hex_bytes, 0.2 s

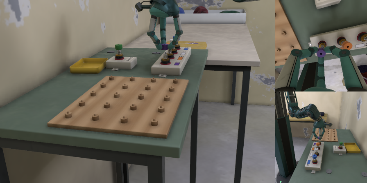R 81 197 986, 0 100 0, 85 0 53, 22, tips 0 -19 152, 17 10 152, -17 10 152. Base. Camera 292, -1 34 94, 100 4 0

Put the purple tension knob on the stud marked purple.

80F8297FF814811765F3C800800800800800800800800800800800800
